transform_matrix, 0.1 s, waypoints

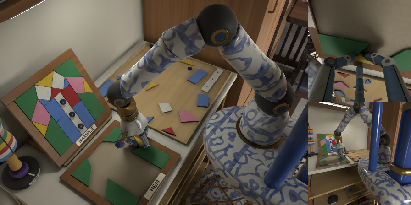R 355 288 33, -14 -16 -98, 97 -24 -10, 28, tips 0 -21 146, 20 12 146, -19 11 146. Base. Camera -59 680 845, 46 -51 -73, -75 -66 -1
matrix: 0.216 0.967 -0.138 0.355 0.958 -0.237 -0.160 0.288 -0.188 -0.097 -0.977 0.033; gripper: 0.028; thumb: 0.000 -0.021 0.146; index: 0.020 0.012 0.146; middle: -0.019 0.011 0.146
base: 0.000 0.000 0.000

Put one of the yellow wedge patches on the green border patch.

matrix: 0.220 0.969 -0.114 0.356 0.964 -0.234 -0.128 0.289 -0.151 -0.081 -0.985 0.037; thumb: 0.000 -0.020 0.146; index: 0.019 0.011 0.147; middle: -0.018 0.010 0.146
base: 0.000 0.001 0.001
